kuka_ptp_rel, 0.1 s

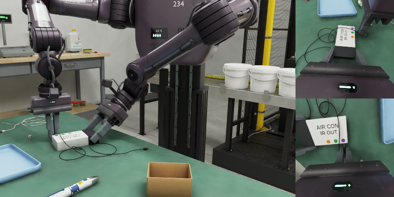R joints 104 53 -126 109 -64 0 -91, 433 -266 22, 0 0 -100, 81 -58 0, 7. L joints 83 -1 -122 107 -30 -61 140, 388 -160 20, 63 -44 -64, -58 -82 0, 64. Torso joints 720. Base. Camera 1090 345 332, -89 -40 -23, -41 91 1

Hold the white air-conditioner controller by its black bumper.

R: GRIP(0.0)
L: GRIP(53.8)
